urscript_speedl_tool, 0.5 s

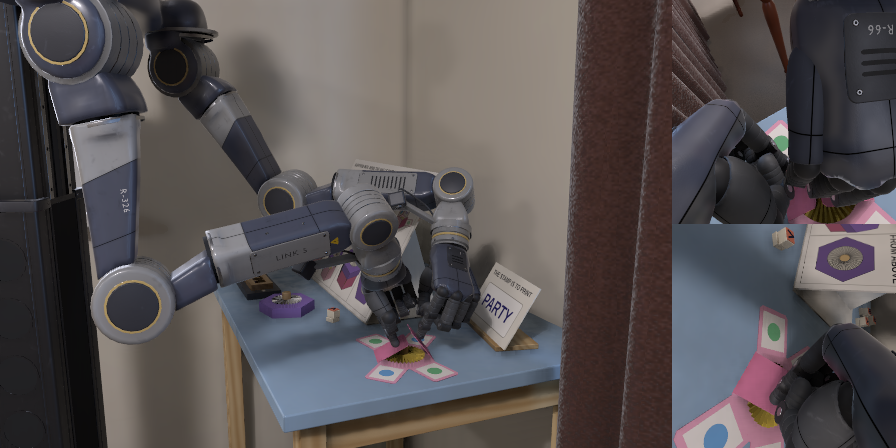R 85 337 848, 33 94 -6, -6 8 100, 0, tips 21 44 80, 17 48 124, 6 43 74, -10 40 66, -22 39 60. L 128 326 855, -36 93 1, -19 -9 98, 0, tips 21 -44 81, 17 -47 124, 6 -44 75, -10 -40 66, -22 -39 60. Base. Camera 369, 0 18 98, 100 2 0

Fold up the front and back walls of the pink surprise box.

speedl(in_tool([0.008, -0.003, -0.029, 0.00, 0.00, 0.00]), a=5) # right
rq_move(255) # right
set_thumb([0.000, 0.000, 0.000]) # right
set_index([0.000, -0.003, -0.002]) # right
set_middle([0.000, 0.000, 0.000]) # right
set_ring([0.000, 0.000, 0.000]) # right
set_little([0.000, 0.000, 0.000]) # right
speedl(in_tool([-0.006, 0.001, -0.008, 0.00, 0.00, 0.00]), a=5) # left
rq_move(255) # left
set_thumb([0.000, 0.000, 0.000]) # left
set_index([0.000, 0.000, 0.000]) # left
set_middle([0.000, 0.000, 0.000]) # left
set_ring([0.000, 0.000, 0.000]) # left
set_little([0.000, 0.000, 0.000]) # left
set_base([0.000, 0.000, 0.000])
